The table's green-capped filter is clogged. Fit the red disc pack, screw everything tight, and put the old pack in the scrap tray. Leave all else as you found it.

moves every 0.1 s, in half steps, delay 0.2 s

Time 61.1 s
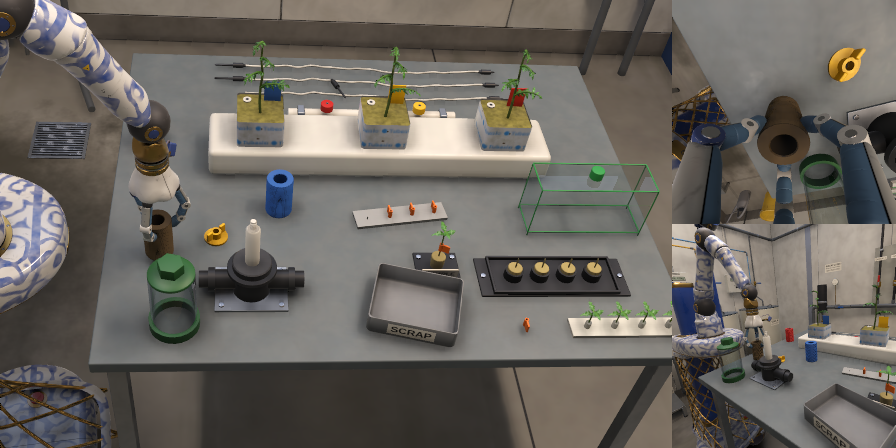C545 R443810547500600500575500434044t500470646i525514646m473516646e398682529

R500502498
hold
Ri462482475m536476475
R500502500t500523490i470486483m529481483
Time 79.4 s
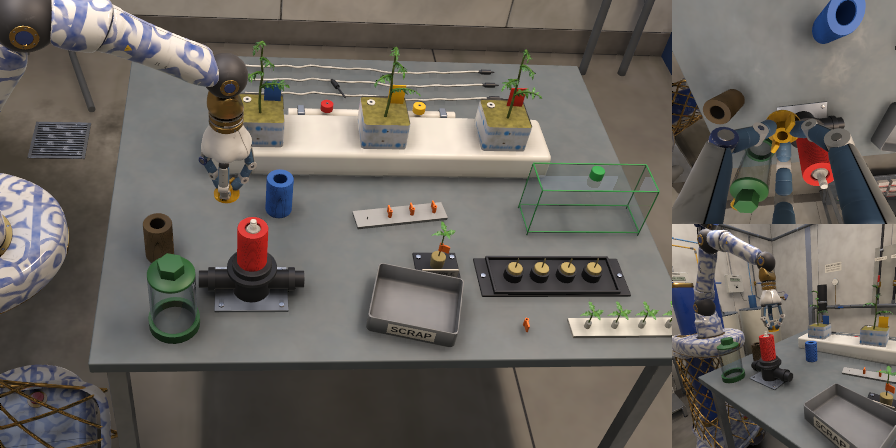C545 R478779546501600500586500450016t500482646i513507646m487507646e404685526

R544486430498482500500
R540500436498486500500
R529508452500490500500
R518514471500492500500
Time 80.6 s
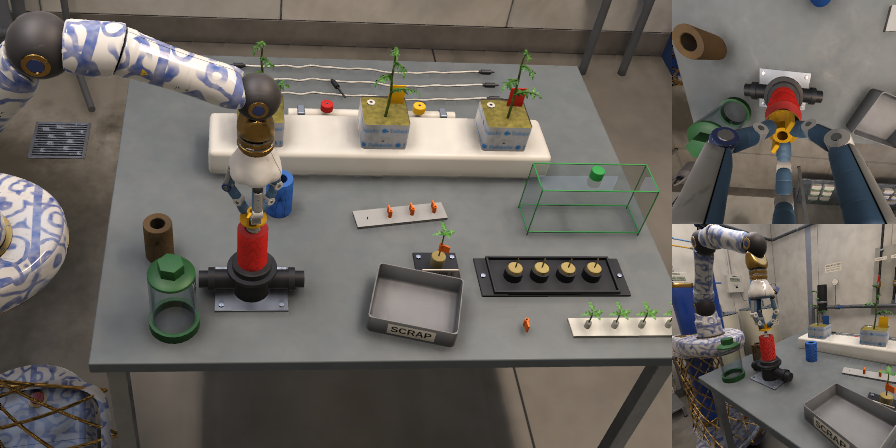C545 R490776527500600500594500466016t500482646i513507646m487507646e412690519

R504504500
R504506500500508500500
R502506498500524500500
R500506498500534500500
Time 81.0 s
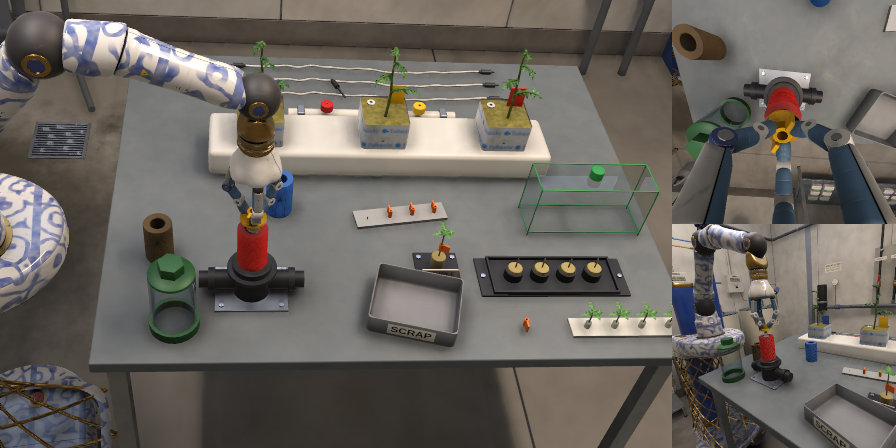C545 R490776527500600500594500465016t500482646i513507646m486507646e413691519

R500504500500538498500
R500504500500538498500
R498504500500538500500
R500504498500530500500
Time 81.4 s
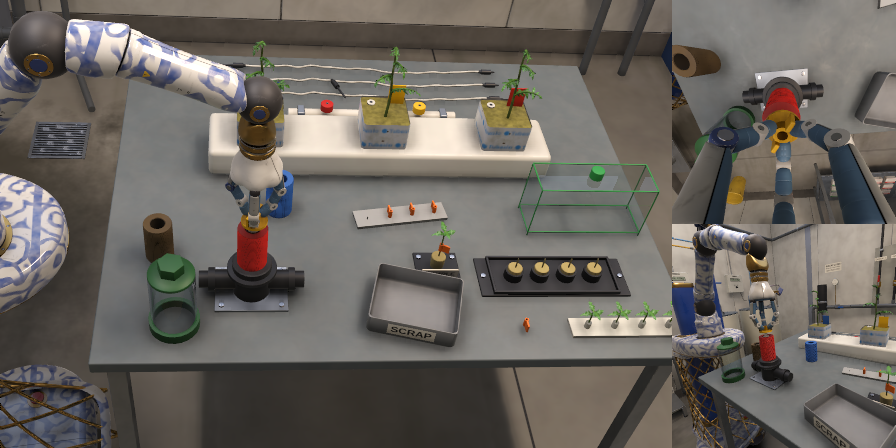C545 R490777527500600500581500441016t500482646i513507646m486507646e412690521

hold
hold
R500500500
hold
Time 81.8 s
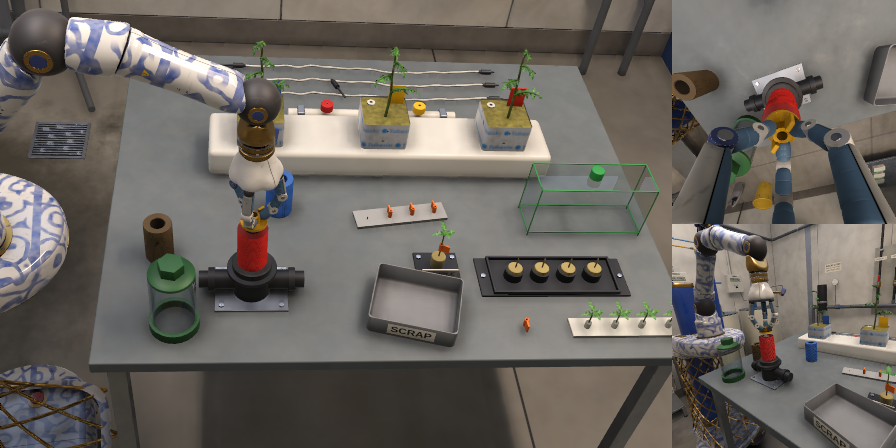C545 R490778527500600500572500430016t500482646i513507646m486507646e412691522

R500502500
R500508500
R502510500
R502510500
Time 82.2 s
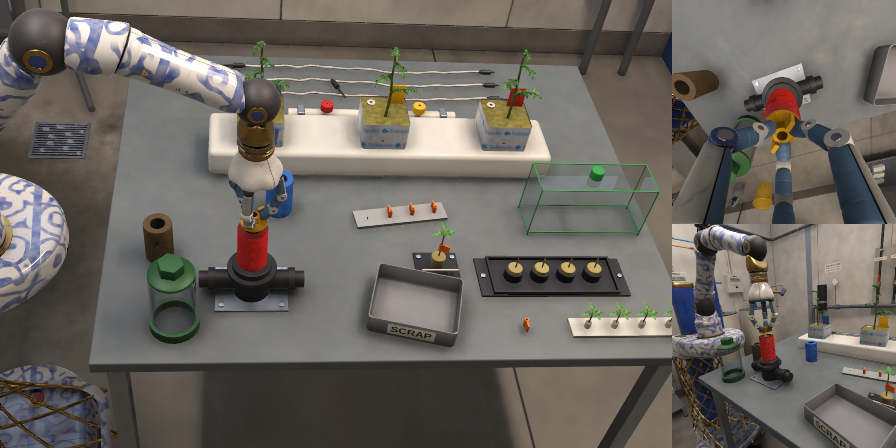C545 R490778527500600500572500431016t500482646i513507646m486507646e413691522

R500508498500510500500
R500506498500530500500i491492495
R500502498500556500500
R500500498500586500500
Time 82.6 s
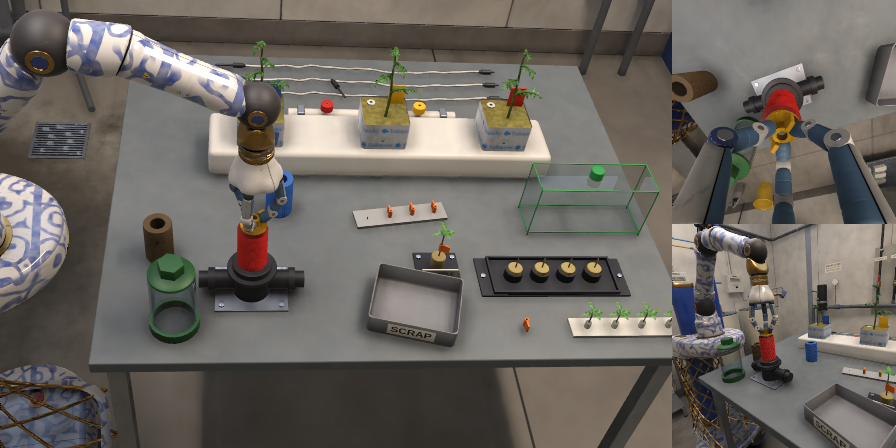C545 R490780527500600500568500427016t500481646i513506646m486507646e413691522

R500500498500604500500
R498500498500610498500
R498500500500612498500
R498500500500612500500i491495495m510489493
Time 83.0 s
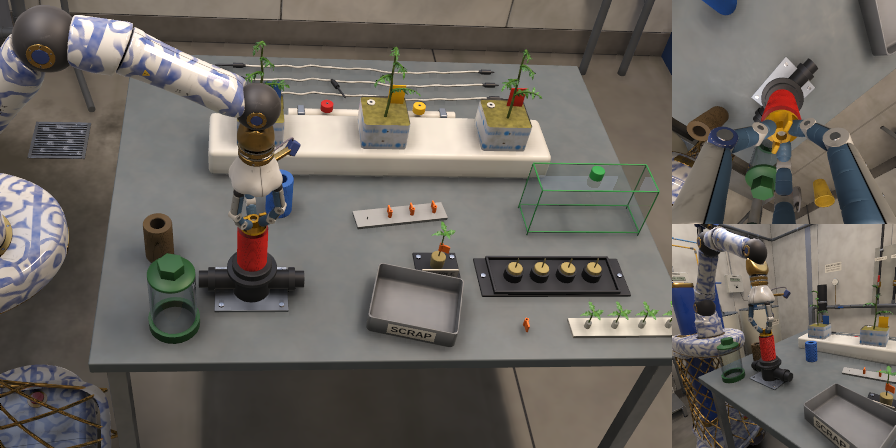C545 R490780526500600500512500401016t500481646i513505646m487507646e413691526

R500500500500598500500
R500500500500578500500
R500500500500552500500
R500500500500524500500
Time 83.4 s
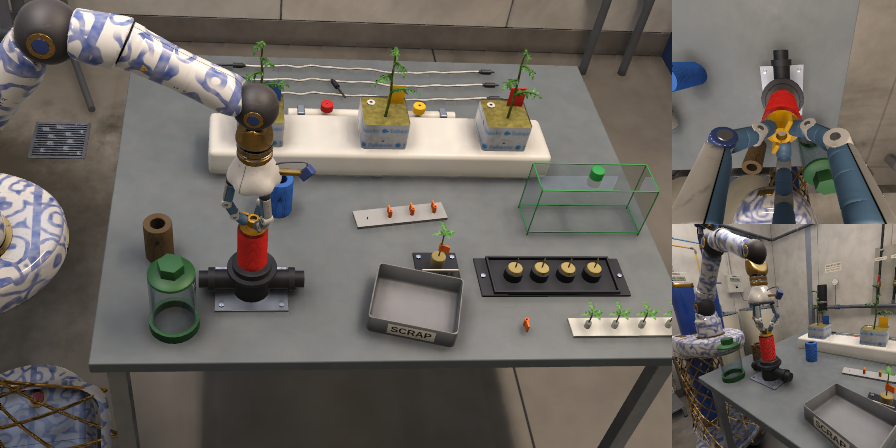C545 R489781526500600500436500423016t500482646i513506646m486508646e412691530

hold
hold
Rt500509496i495498498m507493496
Rt500503499i498499499m502497499
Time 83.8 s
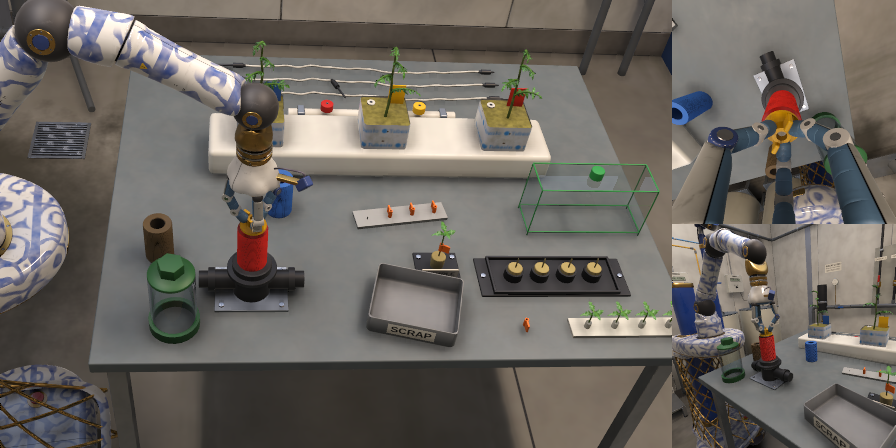C545 R489781526500600500428500431016t500482646i513506646m486508646e412691531

Rt500499500i501500500m499500500
Rt500499500i501500500m499500500
Rt500498500i502501500m499500500
Rt500498500i502501500m498501500
Rt500495500i507504500m493503500
Rt500489500i511507500m487507499
Rt500487500i513509500m486508500
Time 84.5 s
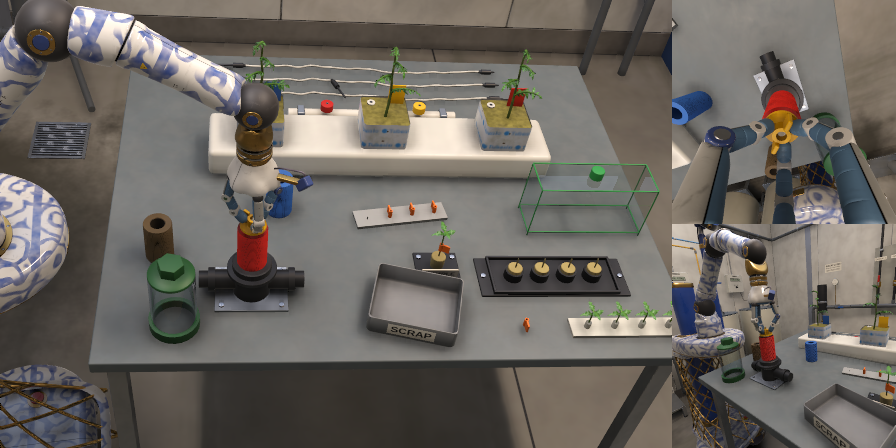C545 R489781526500600500428500430025t500477647i517508646m483510647e412691531

Rt500491500i510507500
Rm496503500
Rm499501500
R500500498
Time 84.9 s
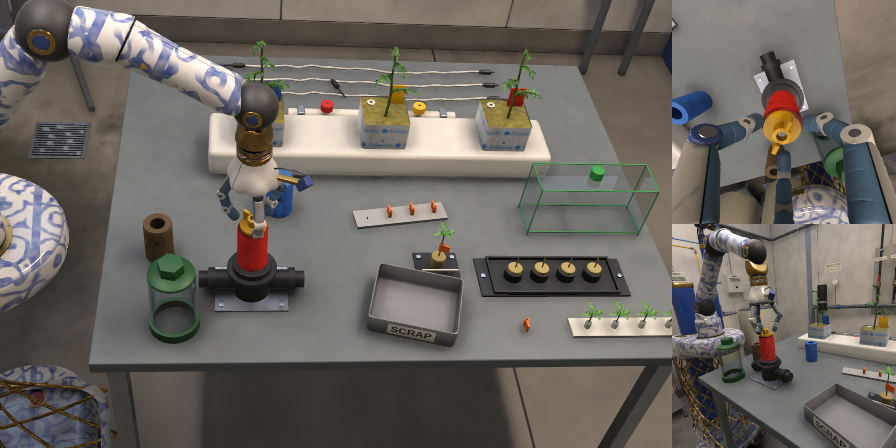C545 R489781526500600500428500430053t500465647i529517646m470517646e412691531

R503498490500492500500
R503496478500482500500
R504496470500478500500
R502498464500478500500
